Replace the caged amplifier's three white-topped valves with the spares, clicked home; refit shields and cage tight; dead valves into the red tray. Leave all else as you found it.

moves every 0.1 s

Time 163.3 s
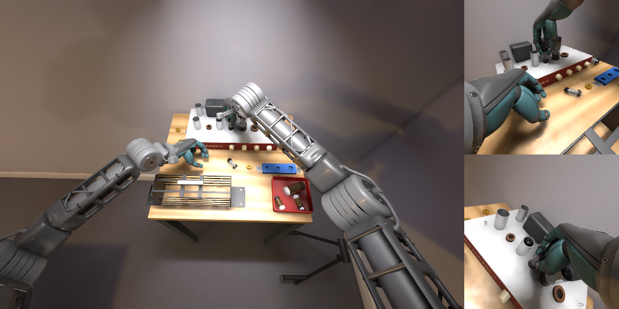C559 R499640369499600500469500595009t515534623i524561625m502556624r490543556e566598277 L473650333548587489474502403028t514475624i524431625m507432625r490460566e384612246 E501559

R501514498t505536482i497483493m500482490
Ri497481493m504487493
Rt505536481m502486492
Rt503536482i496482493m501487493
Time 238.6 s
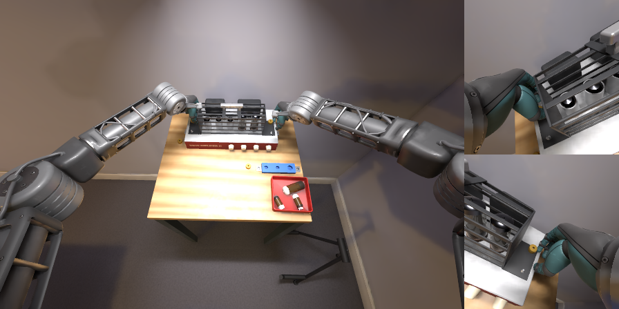C559 R546645372490600500504501600020t515528624i524566626m506561624r490540566e596565275 L465643380511599500498500400020t515472625i524438625m507435625r490460566e410585278 E501559

R490500526m500504501 L488501503m500501500
R486499515i500499500 L485501502
R488498503i500502501m500502501 L486501503t496498499
R487498501 L486501504t494496499i500499500
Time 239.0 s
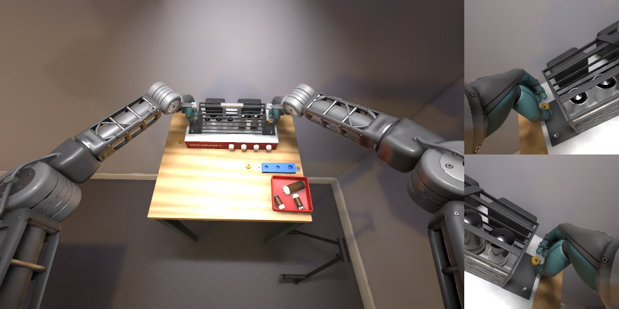C559 R542645378490600499504501600023t512527624i524564625m506565625r490540566e589569278 L460644380511599500498500400027t519477625i524435625m506435625r490460566e408585277 E501559

R485498504 L486501497t493493498
R486498505t505503500i500501500 L487500481t495491498
R491498505t507508500 L492500475t499496499e471498486
Rt505510499 L496500484t501500500e483496492
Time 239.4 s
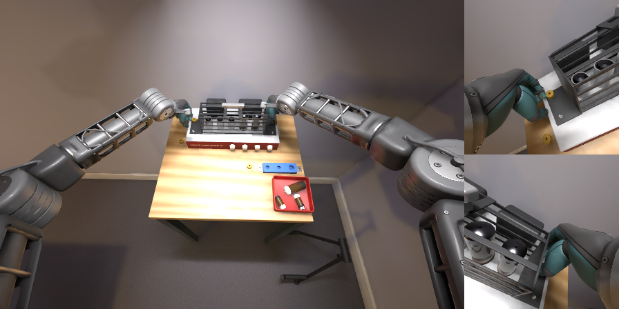C559 R537645379490599499504501600023t516527625i524565625m506565625r490540566e586569279 L456644373511599500498501400020t513470624i524434625m506435625r490460566e401585273 E501559

Rt502507499 L501500496t502502501
Rt499501499
Rt498500500 Li500501500
Rt497500500
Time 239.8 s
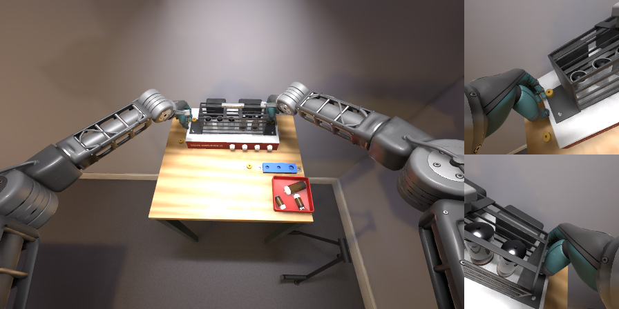C559 R537645379490599499504501600021t517529624i524565625m506565625r490540566e586569279 L456644373511599500498500400022t515472625i524434625m506435625r490460566e399584273 E501559

Rt497500500 Li500501500
R502500500t497500500 Li500501500
R503500500t496500500
hold
Li500501500
Rt495500499
R502500497e501495500 L502500500e500499500
R502500485 L507500500e504500503
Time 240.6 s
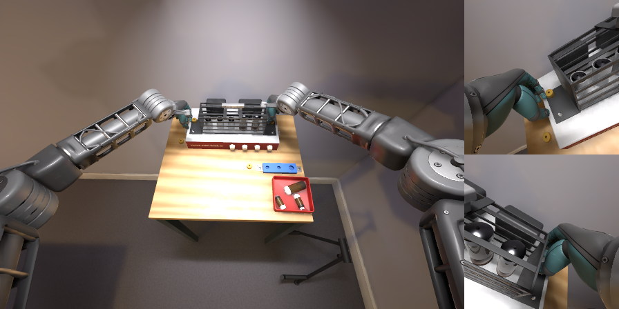C559 R538645379490599499504501600021t516529624i524565625m506565625r490540566e586568279 L456643373511599500498500400022t515472625i523435626m506435625r490460566e399584273 E501559

R504500473t495499500 L513499500
R508501477 L518499499
R512502488t501500500 L522498499
R516504494t503500500m500491497 L526498498i502498500
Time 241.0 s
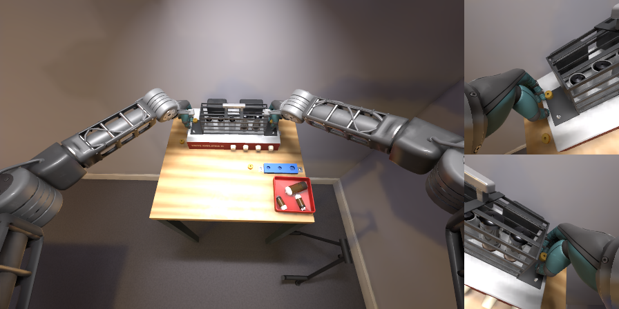C559 R540644372490599501504500600027t512528624i524565625m507575627r490540566e594564276 L458643373509600500500500400020t515472625i521437625m506435625r490460566e402584274 E501559

R519504495m500488497 L529497499i504497501
R520504494m500486496 L528497511
R520504496i498493499m499486497 L527497522i506496501
R513504511i497487498m499489497 L519500516i505498500
